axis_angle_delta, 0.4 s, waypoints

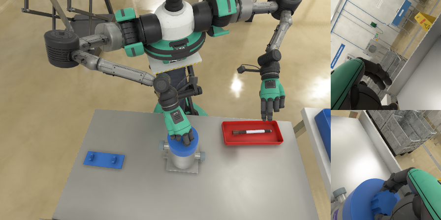R 502 -112 259, 1 0 -100, 98 17 1, 34, tips 15 23 124, 25 72 125, 6 73 125, -10 40 62, -21 39 56. L 516 222 251, 58 0 -82, -68 56 -48, 32, tips 15 -23 125, 24 -70 125, 6 -70 125, -10 -40 66, -22 -39 59. Base. Camera 775 -201 870, -55 8 -83, 26 96 -8

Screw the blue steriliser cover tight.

right position: 0.0 0.0 -0.2; rotation: 0.01 0.01 -1.00 40.3; gripper: 1.9; thumb: 0.5 4.2 -1.8; index: -0.3 -2.4 -0.7; middle: -0.1 -2.3 -0.9; ring: 0.0 0.1 -0.5; little: 0.0 0.0 -0.3
left position: 0.0 0.0 0.0; gripper: 3.2; thumb: 0.0 0.0 0.0; middle: 0.0 0.0 0.0; ring: 0.0 0.0 -0.1; little: 0.0 0.0 0.0
base: 0.0 0.0 0.0
